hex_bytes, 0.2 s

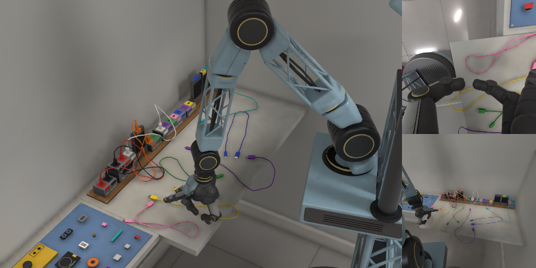R -27 1399 1355, -8 100 2, -76 -8 65, 14, tips 0 -20 158, 30 125 157, 0 18 160, -30 125 157. Base. Camera 2290, -1 61 79, 100 2 0

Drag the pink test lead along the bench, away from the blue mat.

7F17D38EB800800800E80800800800800800800800800800800800800800800800
